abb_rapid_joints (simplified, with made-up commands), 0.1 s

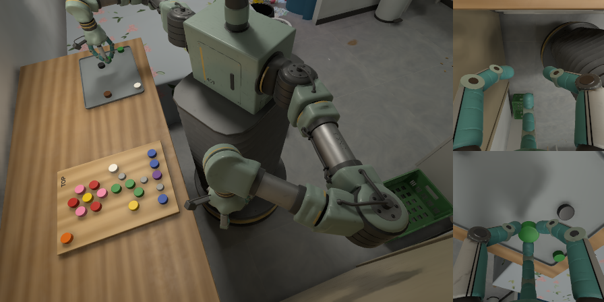R joints 104 115 -96 106 -136 121 -117, 184 -636 860, 0 -1 -100, -40 -92 1, 26, tips 0 -20 146, 18 10 146, -19 11 146. L joints 95 59 -84 131 -121 118 -55, 366 256 914, 0 0 -100, 2 -100 0, 48, tips 0 32 146, 28 -16 147, -27 -16 147. Torso joints 270. Base. Camera 521 420 1574, -37 -37 -85, -66 75 -4
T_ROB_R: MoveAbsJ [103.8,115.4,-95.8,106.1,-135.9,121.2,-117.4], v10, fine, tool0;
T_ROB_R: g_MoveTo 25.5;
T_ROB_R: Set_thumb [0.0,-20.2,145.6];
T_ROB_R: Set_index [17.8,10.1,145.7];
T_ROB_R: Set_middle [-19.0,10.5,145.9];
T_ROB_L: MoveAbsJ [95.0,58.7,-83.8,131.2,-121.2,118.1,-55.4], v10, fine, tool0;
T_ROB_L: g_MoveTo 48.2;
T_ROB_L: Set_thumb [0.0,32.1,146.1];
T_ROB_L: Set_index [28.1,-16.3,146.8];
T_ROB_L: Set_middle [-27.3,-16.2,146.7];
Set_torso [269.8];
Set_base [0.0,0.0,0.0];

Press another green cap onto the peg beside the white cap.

T_ROB_R: MoveAbsJ [109.9,111.2,-101.9,116.2,-136.4,123.1,-102.9], v500, fine, tool0;
T_ROB_R: g_MoveTo 10.7;
T_ROB_R: Set_thumb [0.0,-11.3,141.7];
T_ROB_R: Set_index [5.5,3.2,139.4];
T_ROB_R: Set_middle [-6.1,4.3,140.0];
T_ROB_L: MoveAbsJ [94.7,58.7,-83.9,131.3,-121.4,117.9,-55.3], v20, fine, tool0;
T_ROB_L: Set_thumb [0.0,32.7,146.3];
T_ROB_L: Set_index [28.1,-16.0,146.3];
T_ROB_L: Set_middle [-27.9,-16.5,146.2];
Set_torso [271.9];
Set_base [-0.1,0.0,0.0];
